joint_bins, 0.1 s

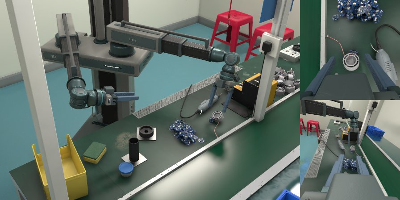R joints -34 162 201 76 -101 -101, 521 418 238, -69 68 -24, 67 73 14, 30. L joints 80 87 124 26 -93 -110, 256 744 81, 43 -12 -90, -49 -87 -11, 74. Torso joints 556. Camera 1635 856 1027, -79 -26 -56, -32 95 1

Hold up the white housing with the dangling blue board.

128 128 128 128 128 128 95 128 128 128 128 128 128 236 120
